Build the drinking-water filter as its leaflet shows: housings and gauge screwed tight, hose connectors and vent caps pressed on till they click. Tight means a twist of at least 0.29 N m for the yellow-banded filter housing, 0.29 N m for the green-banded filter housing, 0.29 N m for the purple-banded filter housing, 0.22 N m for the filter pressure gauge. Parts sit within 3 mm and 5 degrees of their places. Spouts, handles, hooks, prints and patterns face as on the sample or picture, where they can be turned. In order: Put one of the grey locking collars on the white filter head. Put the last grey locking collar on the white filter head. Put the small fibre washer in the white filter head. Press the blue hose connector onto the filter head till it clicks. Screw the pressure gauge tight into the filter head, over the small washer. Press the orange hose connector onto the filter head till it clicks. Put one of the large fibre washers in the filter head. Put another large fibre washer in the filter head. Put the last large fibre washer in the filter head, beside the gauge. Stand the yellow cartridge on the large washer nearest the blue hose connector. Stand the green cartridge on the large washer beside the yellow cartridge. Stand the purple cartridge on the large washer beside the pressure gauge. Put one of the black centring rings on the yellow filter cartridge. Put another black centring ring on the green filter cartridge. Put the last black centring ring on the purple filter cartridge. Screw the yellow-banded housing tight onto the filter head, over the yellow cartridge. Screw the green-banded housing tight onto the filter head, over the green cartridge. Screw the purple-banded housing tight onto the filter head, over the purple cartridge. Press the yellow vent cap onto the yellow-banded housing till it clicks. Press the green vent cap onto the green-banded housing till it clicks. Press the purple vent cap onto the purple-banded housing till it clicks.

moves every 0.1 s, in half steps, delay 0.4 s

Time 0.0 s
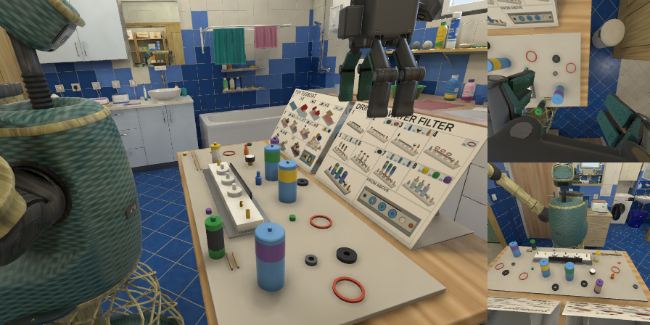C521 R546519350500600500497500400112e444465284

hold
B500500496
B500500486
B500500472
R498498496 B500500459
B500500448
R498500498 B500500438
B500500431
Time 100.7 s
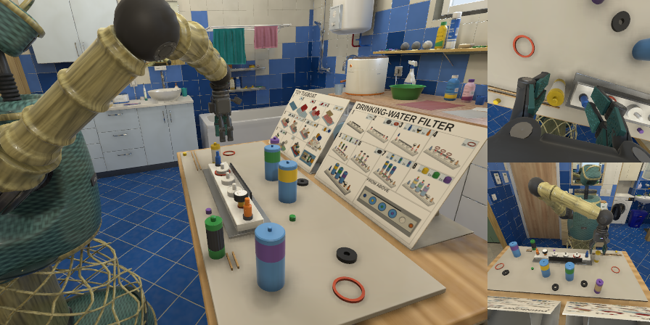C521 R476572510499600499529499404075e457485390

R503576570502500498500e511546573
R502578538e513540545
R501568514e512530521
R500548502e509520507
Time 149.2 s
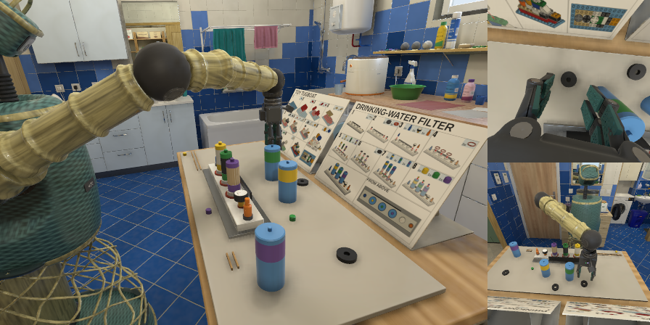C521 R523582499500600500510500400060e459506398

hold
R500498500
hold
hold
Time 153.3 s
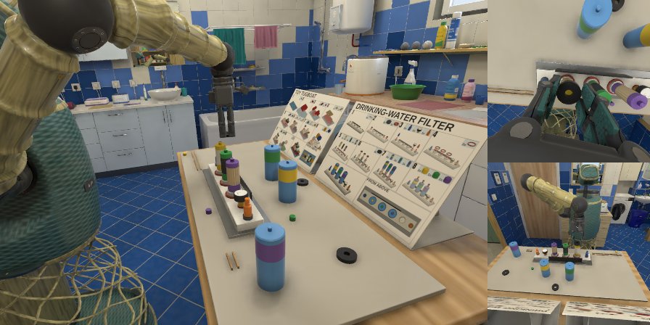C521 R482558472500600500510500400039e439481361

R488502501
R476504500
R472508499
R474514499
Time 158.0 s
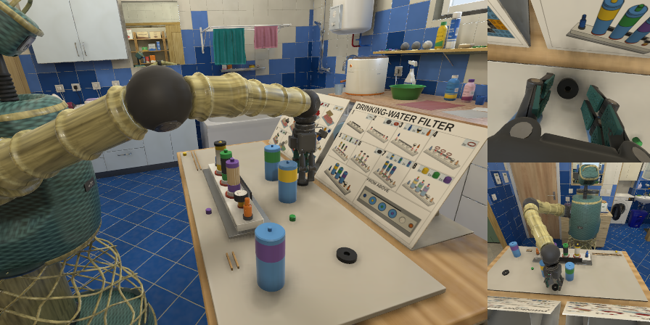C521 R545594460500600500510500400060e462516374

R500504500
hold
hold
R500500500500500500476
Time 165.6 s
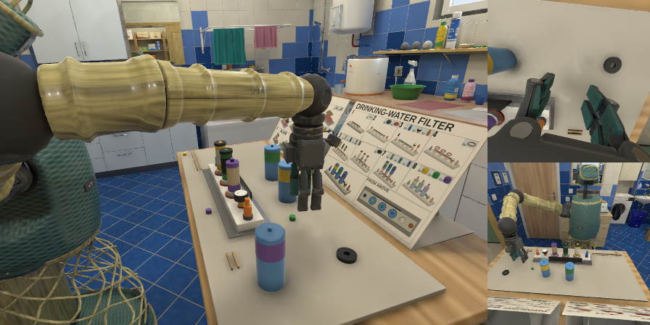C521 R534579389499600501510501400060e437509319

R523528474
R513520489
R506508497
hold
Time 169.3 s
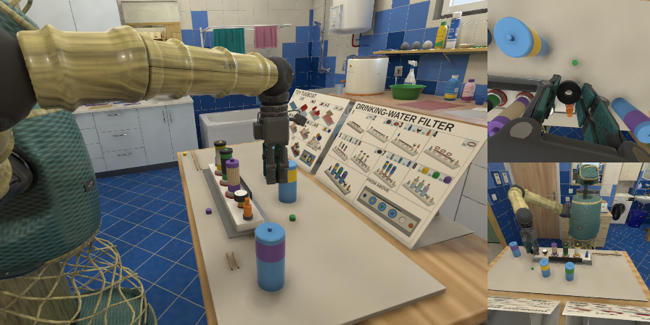C521 R515567409501600499509499400039e433500320

R457488551e500482520
R471502533e503492512
R486510518
R495508507
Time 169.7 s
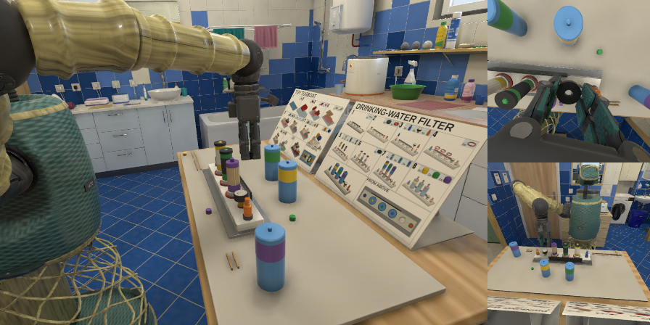C521 R500558425501600499510499400039e430492326

hold
hold
R488500501
R478502502
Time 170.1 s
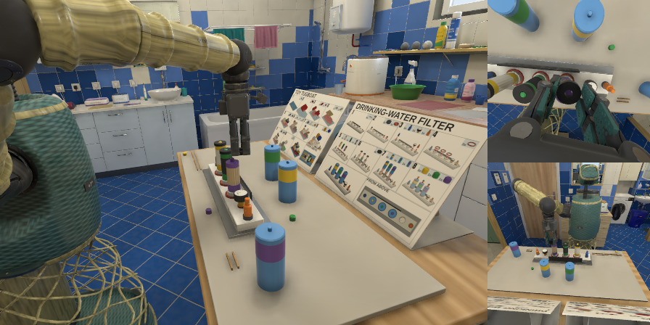C521 R495559431500600500509500400039e431489329

R472506501
R472512501
R482518500
R494522501
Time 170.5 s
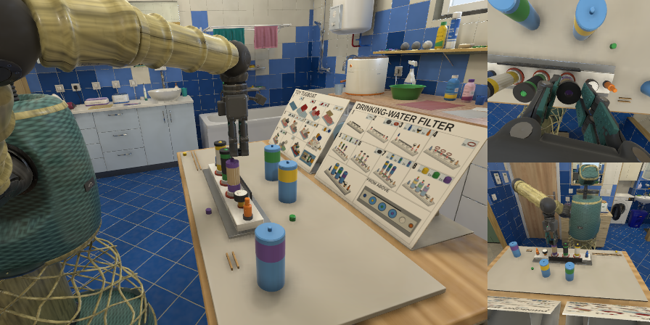C521 R493559431500600500510500400039e431489329

R500522500e508512497
R500516500e508512497
R500508500
hold
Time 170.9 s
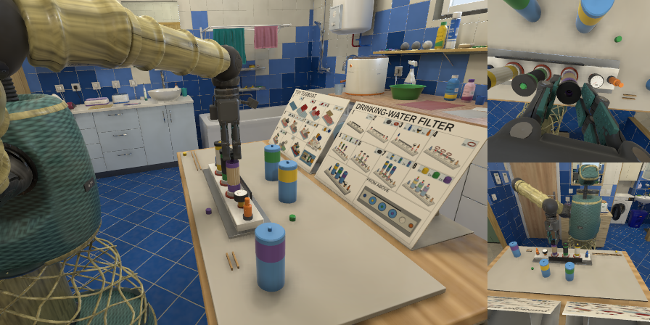C521 R488562431500600500510500400039e429488327

hold
R500502502500500500534
hold
hold
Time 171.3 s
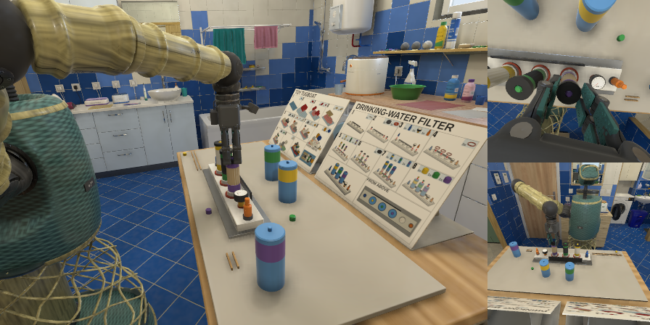C521 R488565431500600500509500400039e430490326

hold
hold
hold
hold
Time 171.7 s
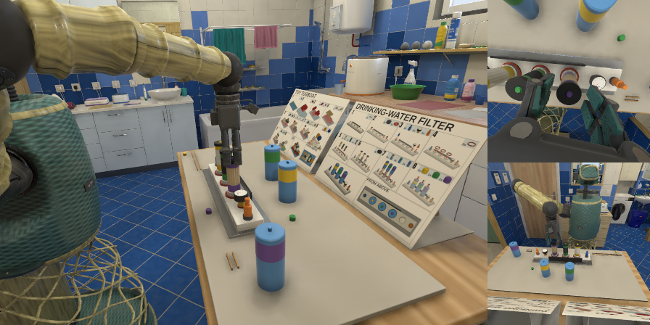C521 R488565431500600500509500400072e430490327

hold
R500484500
R506470501500496500500
R520462502500476500500
R543468504500452500500e521518510
R577486506500432500500e542536522
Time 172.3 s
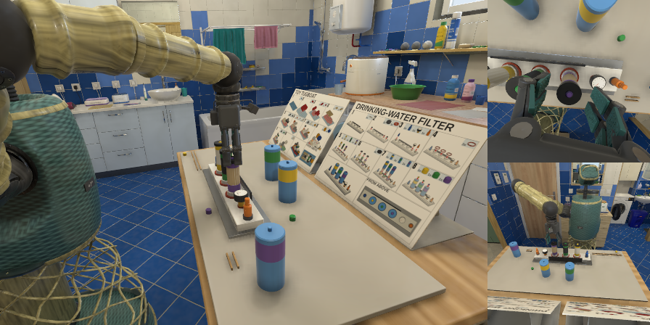C521 R488565431500600500510500400074e430490327

R603504508500420500500e556546535
R616516511500414498500e561552544
R616522511500414498500e561554548
R601524506500420498500e553548543
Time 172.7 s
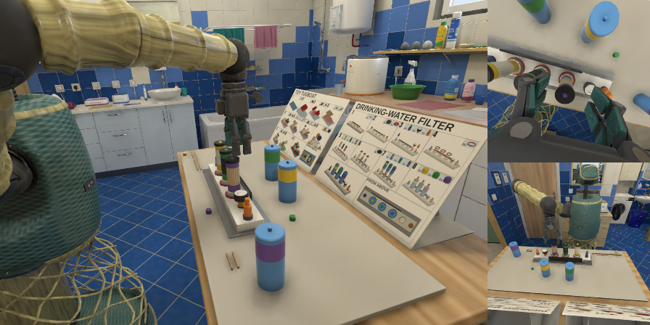C521 R495558432500600500534500406074e431491328

R579524504500432498500e540540534
R549520505500458496500e524528522
R526516503500484498500
R510510501
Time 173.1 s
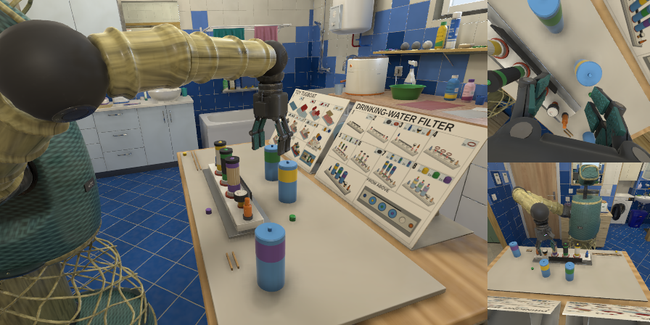C521 R519561434499600500582501443074e444501337

R502504502500500498500
hold
hold
R500508500
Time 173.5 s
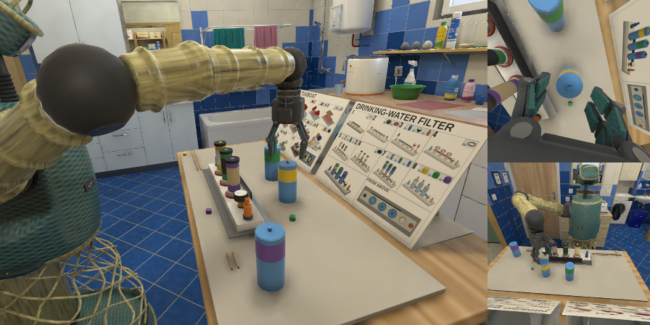C521 R529565434499600500594501466074e450508342

R500520500
R500538500
R500548500
R500546502e508522495
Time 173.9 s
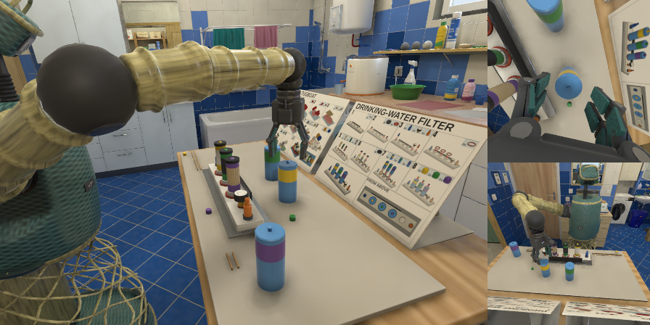C521 R529565435500600500594500466074e450508342

R498536502e508520495
R498526500e506514497
R500514500
R500506500
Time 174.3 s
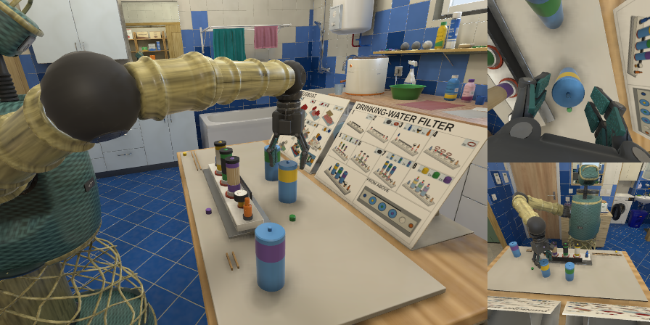C521 R529574434500600500594500466074e451510342

hold
hold
hold
R498500500500500500473
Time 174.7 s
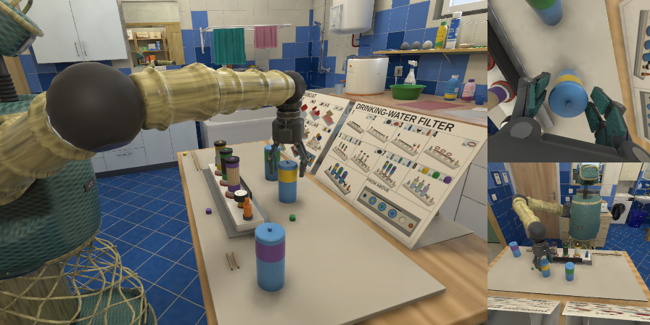C521 R529579435500600500594500466074e452513341

hold
hold
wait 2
R500500502500500500492
hold
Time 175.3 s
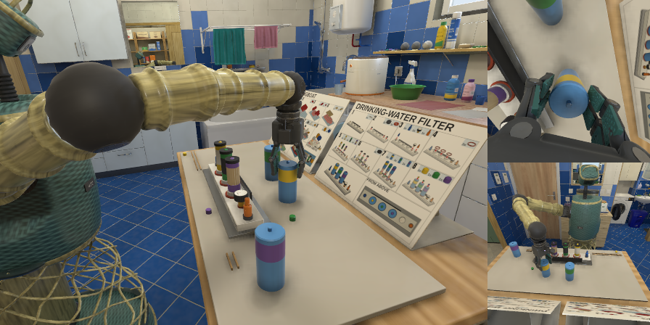C521 R529579434500600500594500466054e452513341

hold
R500486500
R500468500500498500500
R500438502500486500500e495480507
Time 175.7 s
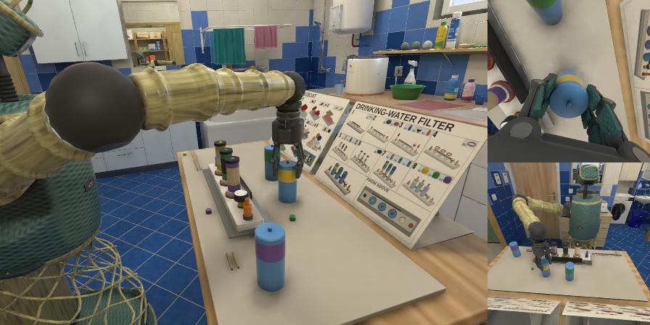C521 R529579434500600500594500466053e452513341

R498412502500472500500e493476507
R498404502498450500500e493478509
R492408505498428500500e493480509
R472418519500416500500e492482505
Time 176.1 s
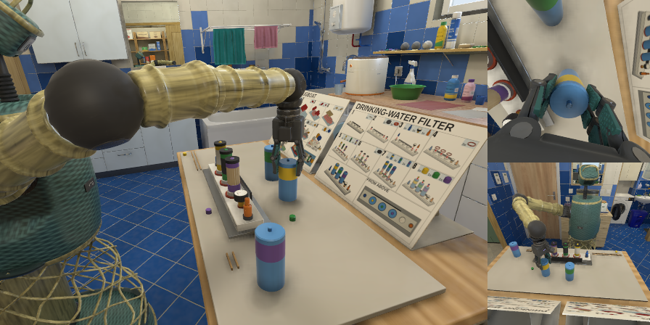C521 R529576434500600500594500467053e451512341

R445428536500412500500e490482501
R419442550500410498500e492484501
R404454562500408500500e494486503
R394460567500408502500e499490508
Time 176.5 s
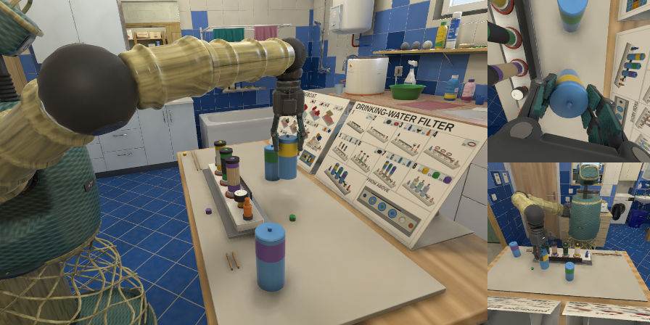C521 R528557435500600500600500503053e450507343

R394464569500410502500e501492514
R392466569500410500500e504494520
R394468569500410502500e507494525
R398474564500412502500e511498529
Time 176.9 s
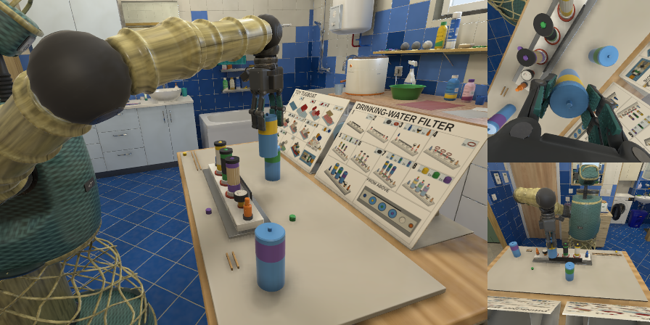C521 R512544445501600500576499565053e448503343

R407482559500416502500e503484530
R424498548500434502500e494474525
R441510538500454502500e498484518
R468520521500476500500
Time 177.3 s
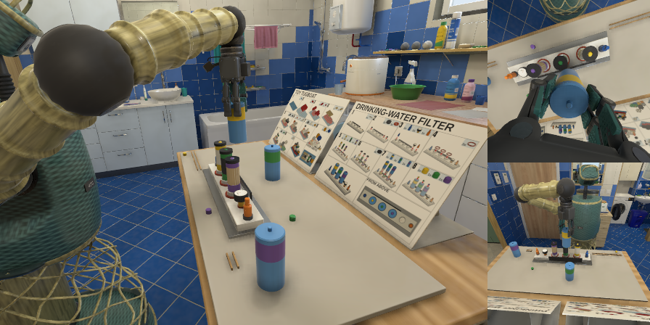C521 R489536459501600500519500598053e448501347

R491522507500492500500
R500514500
hold
R500500502500500500500
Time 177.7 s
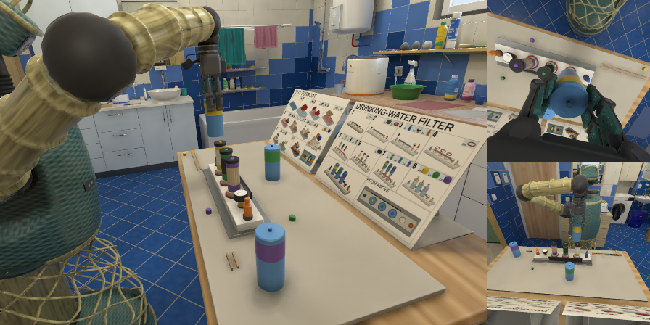C521 R472535469500600500469500595053e448498352

hold
R502500500
R513500505
R521504508
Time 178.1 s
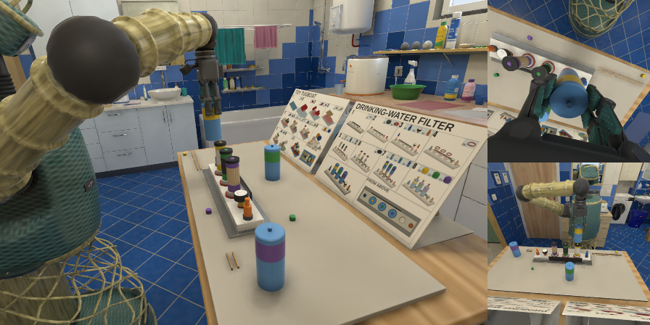C521 R471538470500600500465500594053e449499352

R523512510
R517520506
R508524503e510518501
R500528502
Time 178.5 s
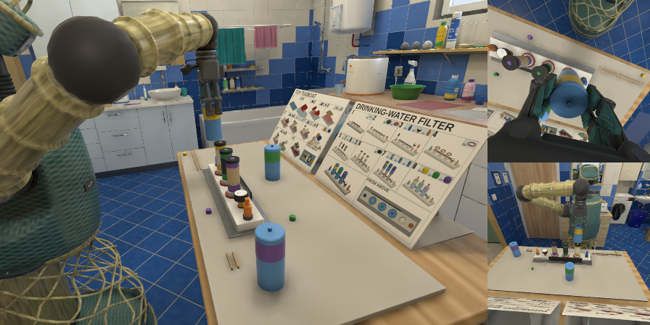C521 R472538470500600500465500594053e449499353

R498538502
R500548500
R500554500
R500556500e512528495
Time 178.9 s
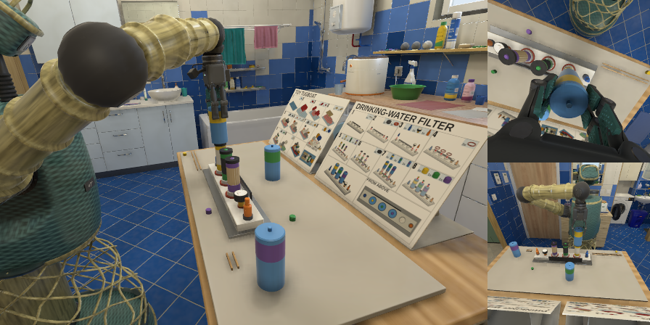C521 R476542472500600500465500594053e451501355

R500554500e514532495
R500552500
R500540500
R498526500
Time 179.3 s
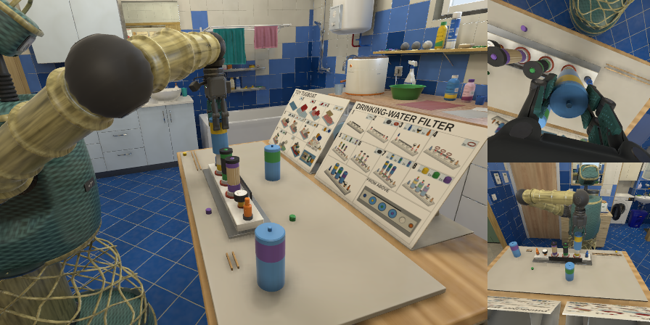C521 R476552472500600500465500594053e453505354

R498512500
hold
hold
R500506500
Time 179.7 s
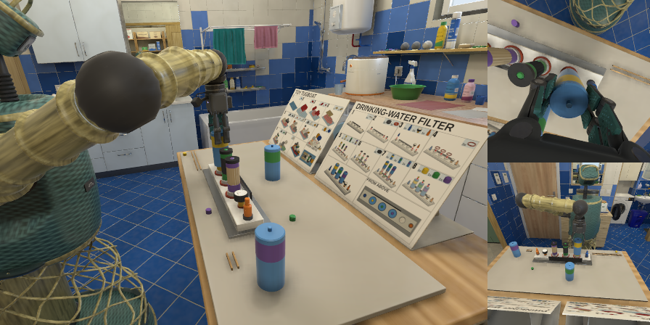C521 R476563472500600500465500594053e455510353

R500512500
R500514500
R500512500
hold
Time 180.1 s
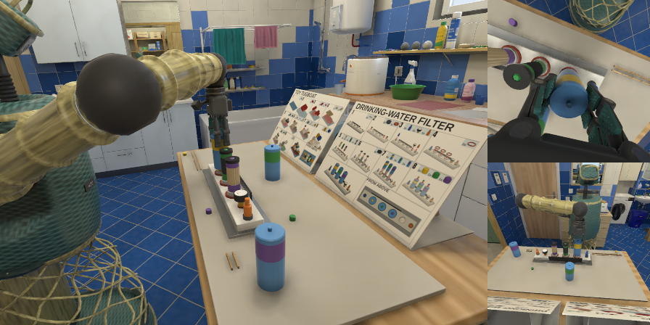C521 R476565472500600500465500594053e455511352

hold
R498504500500530502500e500498500
R498504500500562502500
R498504502500586500500e488474503
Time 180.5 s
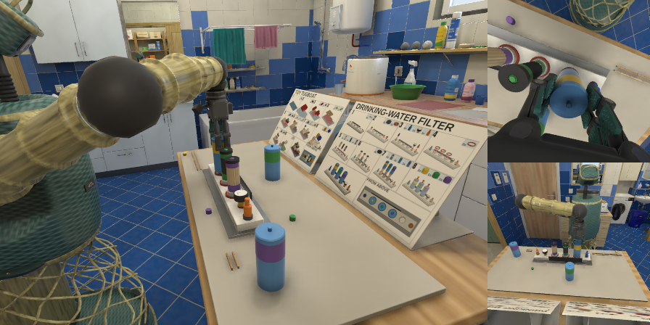C521 R476567472500600500465500594053e455511352

R498504502500600500500
R498504502502606500500e482464504
R498504502502608500500
R498504502502608500500e480460506
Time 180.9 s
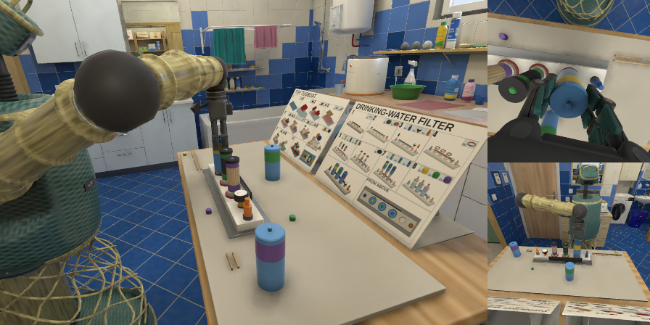C521 R476568471500600500495500600053e455509352

R498504502500608500500
R498504502500610500500e477456510
R498504502500608500500
R500504502500610500500e474454517
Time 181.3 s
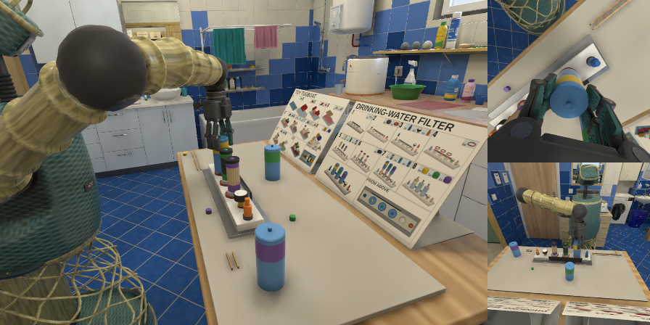C521 R476568471500600500567500574053e451501353

R500504502500612500500
R500504502500612500500e470448523
R500504504500612500500e468450525
R500502504500614500500
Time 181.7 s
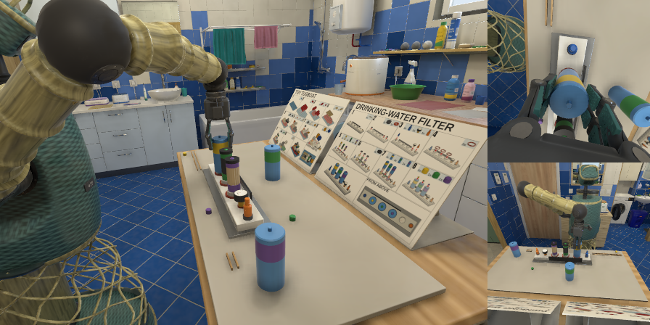C521 R476568471500600500600500502053e446492356

R500502504500614500500e461446534
R500502504500612500500
R500502502500614500500e458446540
R500502502502614500500
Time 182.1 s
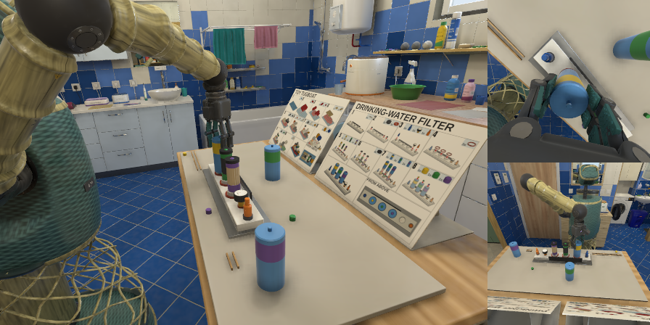C521 R476568471500600500568500427053e439481360

R500502502502612500500e451446549
R500502502502612500500
R500502502500612500500e446450560
R500502502500614500500
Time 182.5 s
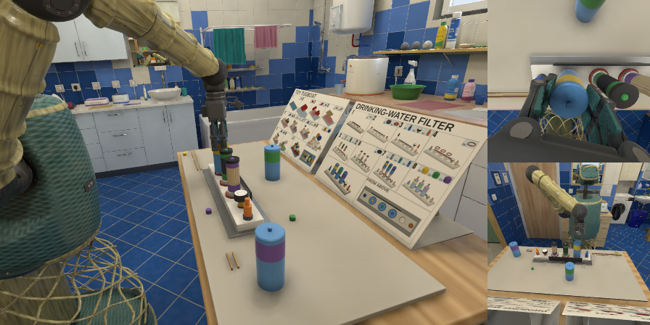C521 R476568471500600499490499401053e430469368

R498502502500612500500e441454572
R498502504498612500500e441460578
R498502502498612500500
R498502502498600500500e445472578
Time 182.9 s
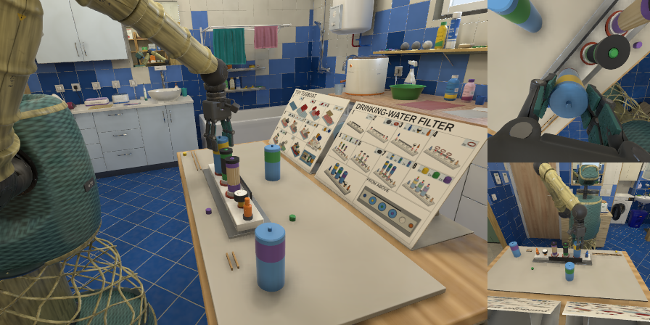C521 R476569471499600500419500441053e419458379

R498500502498582500500
R498500502500552500500
R498500504500522500500
hold
